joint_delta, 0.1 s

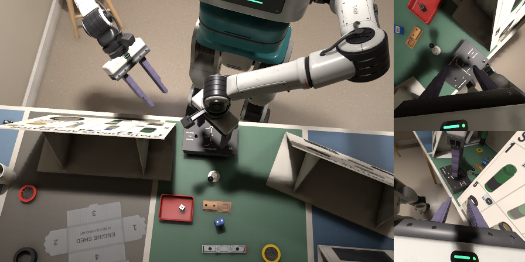R joints 69 85 -81 132 -77 42 -32, 378 -178 125, 26 65 -72, 93 -38 0, 50. L joints 114 8 -122 95 -66 62 47, 427 13 91, 0 0 -100, -47 -88 0, 84. Torso joints 393. Base. Camera 785 84 1023, -35 -12 -93, -31 95 0

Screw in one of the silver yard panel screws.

R500500500500499500500500 L529508459513530470732460 B500500500
